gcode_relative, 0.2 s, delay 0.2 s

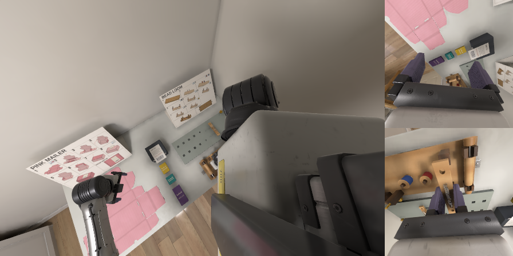R 16 -155 132, 0 0 -100, 77 63 0, 21. L 497 4 328, 0 0 -100, 0 -100 0, 94. Base. Head -86 69. Camera 164 -56 976, 2 -36 -93, -100 -7 0

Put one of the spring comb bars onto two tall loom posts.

T1 G91 G1 X0.3 Y0.1 Z-3.4 A0.0 B0.0 C0.0 S0.1
